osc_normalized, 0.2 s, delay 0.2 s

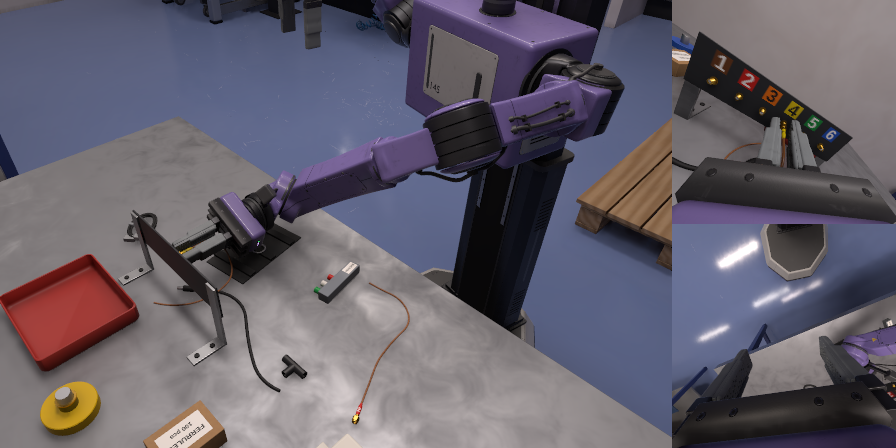R 393 -161 282, 0 0 -100, 0 100 0, 94. L 735 98 78, 97 24 -1, 22 -89 41, 14. Base. Camera 826 745 623, -38 -68 -63, -87 49 -1

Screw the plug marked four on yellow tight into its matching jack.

[0.000, 0.000, 0.000, 0.000, 0.000, 0.000, -1.00, 0.003, 0.004, 0.005, -0.644, -0.151, 0.005, 0.70, 0.000, 0.000, 0.000]
